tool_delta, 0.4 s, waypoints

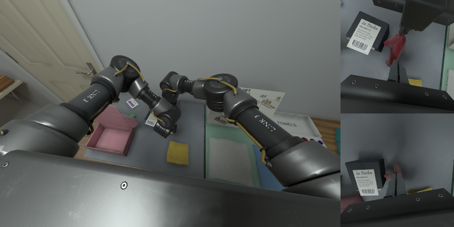R 6 645 433, 1 100 7, 99 0 -17, 2. L -11 643 332, 8 87 48, 99 0 -17, 2. Base. Head 8 56. Camera 784, 0 83 56, 100 0 0

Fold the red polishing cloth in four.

R501502501500500500498 L500501501500500500498 B500500500 E495500
